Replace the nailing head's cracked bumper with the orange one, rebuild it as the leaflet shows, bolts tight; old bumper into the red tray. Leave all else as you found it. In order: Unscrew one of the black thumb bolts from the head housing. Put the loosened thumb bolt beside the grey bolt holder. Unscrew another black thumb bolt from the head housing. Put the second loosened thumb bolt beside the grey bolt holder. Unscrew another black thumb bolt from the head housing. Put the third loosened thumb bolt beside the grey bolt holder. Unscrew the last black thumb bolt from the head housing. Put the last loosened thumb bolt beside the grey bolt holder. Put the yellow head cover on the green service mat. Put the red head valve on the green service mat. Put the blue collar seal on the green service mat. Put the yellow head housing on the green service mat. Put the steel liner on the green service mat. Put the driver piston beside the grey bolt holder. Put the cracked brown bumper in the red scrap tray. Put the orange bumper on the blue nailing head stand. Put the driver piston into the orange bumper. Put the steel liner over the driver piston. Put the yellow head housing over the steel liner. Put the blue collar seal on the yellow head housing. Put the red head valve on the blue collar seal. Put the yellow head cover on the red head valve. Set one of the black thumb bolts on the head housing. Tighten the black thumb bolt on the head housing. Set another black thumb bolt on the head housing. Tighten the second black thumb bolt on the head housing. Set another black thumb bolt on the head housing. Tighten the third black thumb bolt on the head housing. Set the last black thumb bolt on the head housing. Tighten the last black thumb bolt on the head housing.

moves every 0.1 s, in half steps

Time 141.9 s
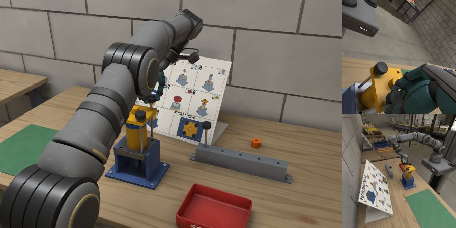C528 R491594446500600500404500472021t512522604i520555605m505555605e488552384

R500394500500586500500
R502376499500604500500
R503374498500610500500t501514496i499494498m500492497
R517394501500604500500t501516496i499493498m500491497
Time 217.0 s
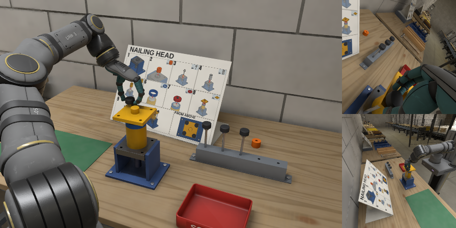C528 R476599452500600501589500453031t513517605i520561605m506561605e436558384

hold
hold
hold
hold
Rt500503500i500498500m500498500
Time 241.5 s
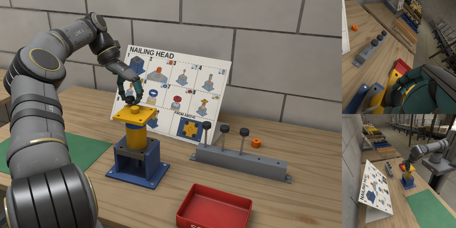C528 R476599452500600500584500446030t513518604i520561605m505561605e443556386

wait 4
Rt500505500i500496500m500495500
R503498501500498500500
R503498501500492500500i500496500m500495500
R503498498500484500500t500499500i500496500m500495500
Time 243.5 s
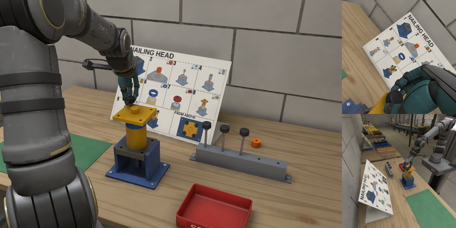C528 R476599452500600499517501599020t514523604i520555605m504555605e458522356

R503498498503390501500
R504498500503382501500
R503498501501370502500t498518494
R503498501502362503500
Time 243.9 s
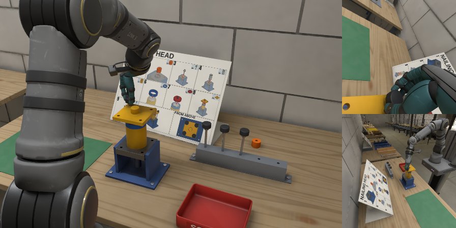C528 R476599452502600499449502586020t514523604i520555605m504555605e470524359

R503498501500360504500e551562589
R504498502500360504500
R504496502499362503500
R503494501501376502500
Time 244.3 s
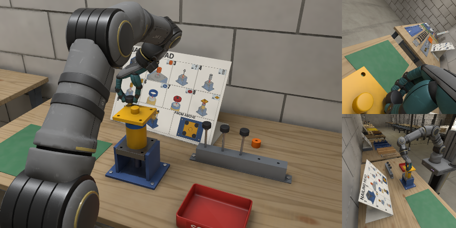C528 R476598452501600500402501520020t514523604i520555605m504555605e478536375

R504494500501398502500
R503496501501434502500
R502500499498466501500
hold
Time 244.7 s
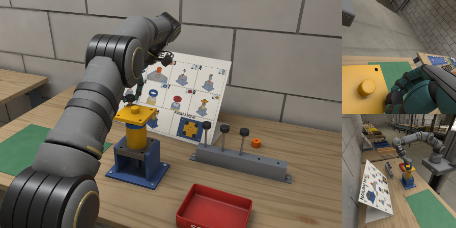C528 R476598452500600500402500482020t512523604i520554605m504556605e481548384

Rt499513497i499495499m501492497
R502498499t499512497
hold
R502496499500502500500
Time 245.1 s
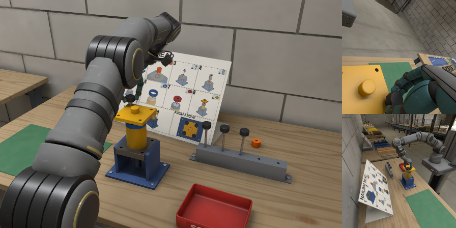C528 R476598452500600500402500482021t511522604i520554605m506556605e481549385

R502480499500516500500
R502458499500534500500t502514496
R502424499500562500500
R502398499500586500500
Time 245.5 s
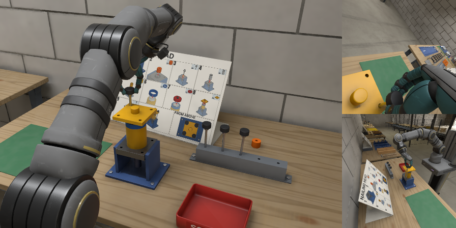C528 R476590452500600499400500506020t511522604i520554605m506556605e480543381

R502380499500602500500
R503374498501608502500t502516496i499495498
R518390498502602499500t502517495i499494498m499490496
R538412497500592500500t502519494i499493498
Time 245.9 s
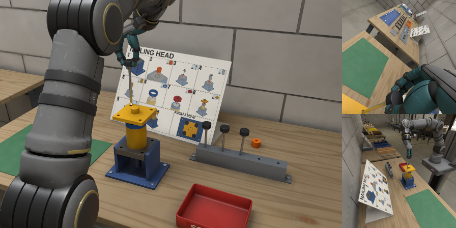C528 R477570452501600500422501563020t512522604i520554605m505556605e475528366

R577454494499580498500m499489496
R611488492497570499500t502516495i499494498m500490496
R637516489496566498500t502513497i499495499m500492497
R651526488496564498500e514504503
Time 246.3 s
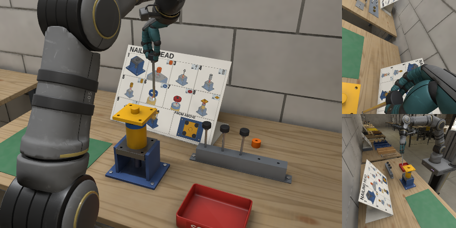C528 R496567451500600498456502590020t513522604i520554605m505556605e475524360

R654532486495564496500t501514496
R654534486493562497500t501516495i499493498m500491496
R653534489493562497500t501518495m500490496
R653536489494562499500t502519494i498492497m499489495
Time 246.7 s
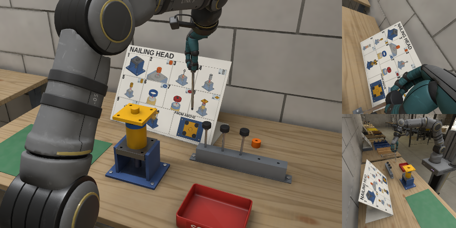C528 R522573448500600494492506600020t513522604i520554605m506556605e479527363

R653536489494564499500
R655536488494564499500
R655538488494564499500
R653540489496562500500
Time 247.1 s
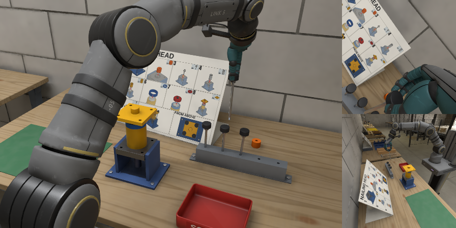C528 R546579447497600491526509596020t513522604i519554605m504555605e488535370

R640560490496558500500
R624584491498550501500
R595610493498540501500
R565624495500528500500
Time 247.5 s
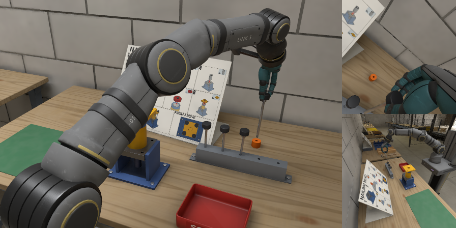C528 R569594445493599491556512582020t513522604i519554605m504555605e500549375

R538612497499516498500
R521588499499508498500
R510550501
R503524501500502500500t500516495i500494498m501491496
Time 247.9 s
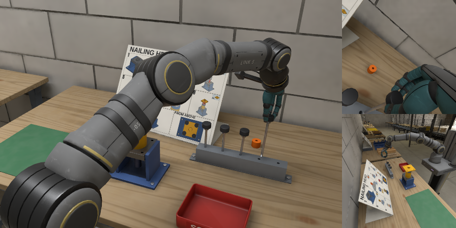C528 R573608444493599490561512579020t513522604i519554605m504555605e502555377

R500506500t499513496i500495499m501493497
hold
hold
Rt501513497m499492497
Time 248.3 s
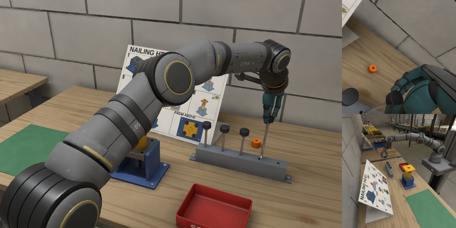C528 R573609444493599490561512578020t512522604i520554605m506556605e502555377

hold
hold
hold
R496500500
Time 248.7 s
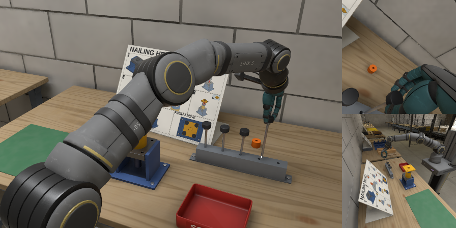C528 R573609444493599490561512578020t512522604i520554605m505556605e502555377

R492502503
R490504504
R490506504
R495504503
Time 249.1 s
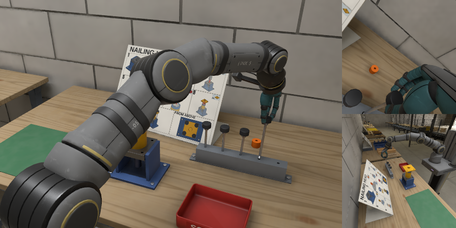C528 R572610445493599490561512578020t512522604i520554605m505556605e501554378

R498506501
R500508500
R501510497
R499508494
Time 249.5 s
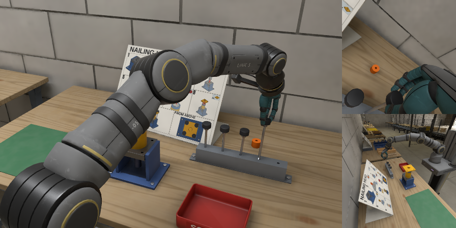C528 R572611445493599490561512578020t512522604i520554605m505556605e501554378

R497508492
R497510495
R498510497502500499500
R499508494506500499500
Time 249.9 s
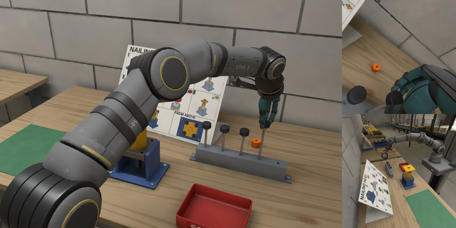C528 R571613444493599491561511579020t512522604i520554605m505556605e500553378

R495506489511500495500e481470493
R493504485515500493500
R493502485516500492500
R495500489t502513497
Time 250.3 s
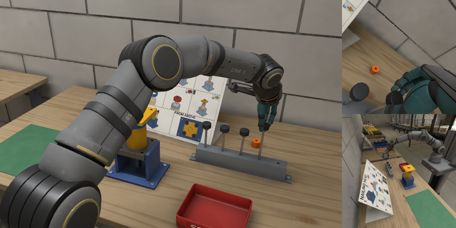C528 R570614443496600498561504579020t512522604i520554605m505556605e497547376

R497500492
hold
hold
hold
R500514500
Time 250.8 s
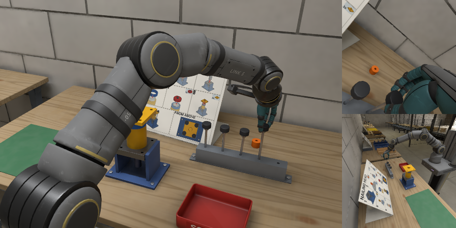C528 R570614442497600501561501579020t513522605i520554605m505556605e497545375

R500528500
R500540500
R502538499
R500528500
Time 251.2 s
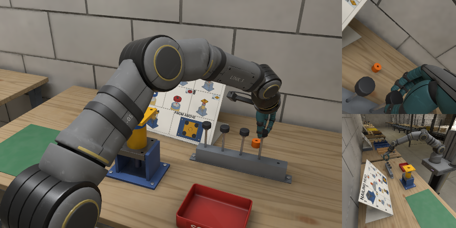C528 R570620442497600501561501579020t513522605i520554605m505556605e498547375

R502514499502500499500
hold
hold
hold
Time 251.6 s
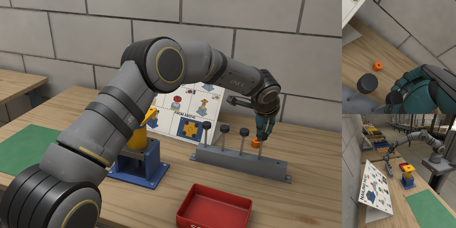C528 R570621442497600501561501579020t513522605i520554605m505556605e498547375

R500500500500498500500t501510497i499496499m500494498
Rt500503499i500499499m500498499
R500498500t500499500i500501500m500501500
R500496500t500499500i500501500
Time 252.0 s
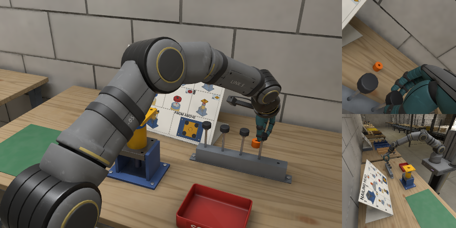C528 R570621442497600501560501580023t513520605i520555605m505557605e498547375

R500488500t500499500i500502500m500502500
R500480500t500498500i500503500m500503500
R500468500t500495500i500507500m500506500
R500464500t500495500
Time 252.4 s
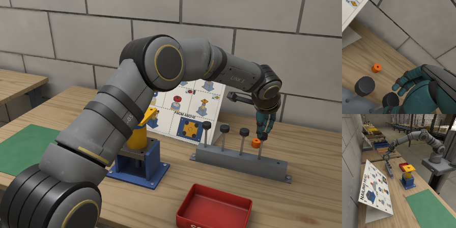C528 R570619442497600501560500580028t513518605i520559605m505560605e498546375

R500472500
hold
hold
hold
R488494500498494497500t500501500
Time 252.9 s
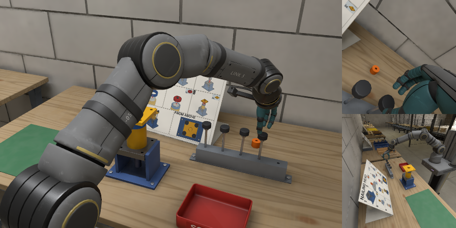C528 R570615442497600501560501580036t513515605i520563605m505563605e497545374

R469490500497488495500
R436480500497476495500
R410472500499466498500
R391464500500460500500
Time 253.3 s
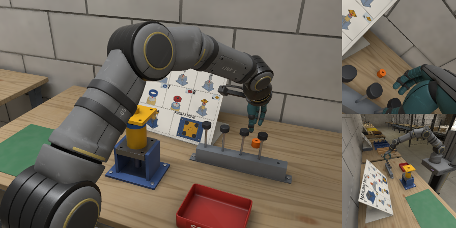C528 R564613442500600500553500585035t513516605i520563605m505563605e493539371

R384462499500456500500
R380462500500456500500
R380464500498454501500
R380464500499454503500
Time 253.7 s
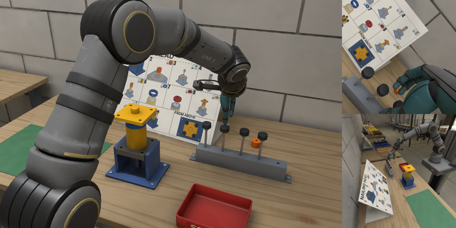C528 R541606442501600500527499596035t513516605i520563605m505563605e486530363

R381464499499454503500
R381462499499456503500
R381462499498456501500
R381464502498456501500
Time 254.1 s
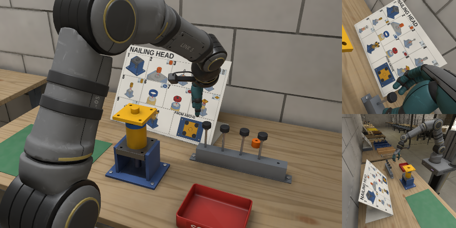C528 R520600442500600500500500600035t513516605i520563605m505563605e480524356

R382466501500454500500
R382472501499454503500
R384478499499454503500
R384488499498456501500
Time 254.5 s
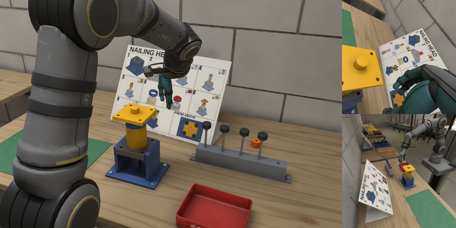C528 R500595441500600500473500596035t513516605i520563605m505563605e476521352

R388496499500458500500
R407502499500466500500
R432504500501474502500
R462504500
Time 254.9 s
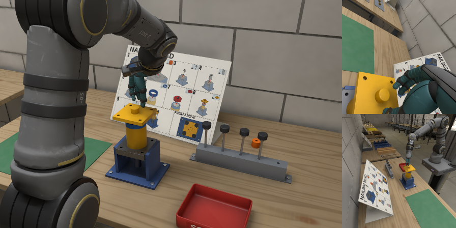C528 R483595441501600500453500588035t513516605i520563605m505563605e473520350

hold
R498500501498498501500
hold
hold
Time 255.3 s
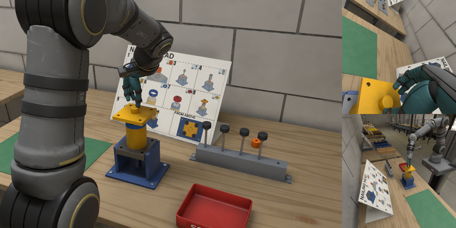C528 R480595441500600500450500587035t513516605i520563605m505563605e473521351

hold
hold
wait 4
R503512501t500505500i500495500m501495500
R503524501
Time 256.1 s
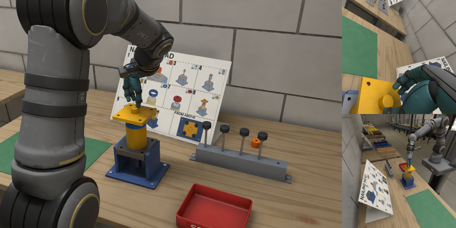C528 R481596441500600500450500587030t513518605i520561605m505561605e473521351

R501532502t500505500
R501530502t500504500i500495500m500495500
R501522502t500504500i500495500m500495500
Rt500504500m500495500
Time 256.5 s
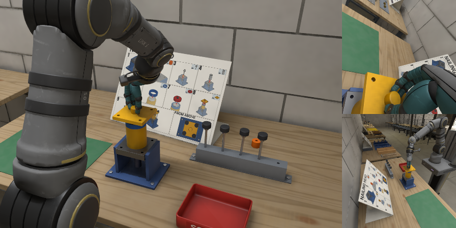C528 R481601442500600500450500587020t513522605i521555605m506555605e474521353

Rt500499500i499495500m500495500
Rt500503499i499499500m500499500
Rt501512497i499495499m499496498
R502500499t502521493i499492497m499493496
Rt502522493i499490497m499491496
Rt501521492i498489496m500490496
hold
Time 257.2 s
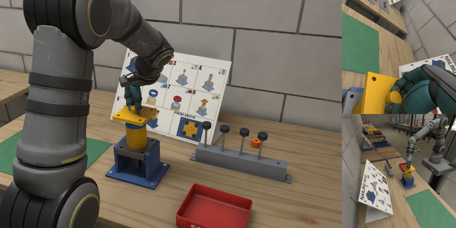C528 R481601442500600500450500587016t513525604i520553605m505553605e474521353

R500496500
R500478500
R498458501
R485442502500496500500
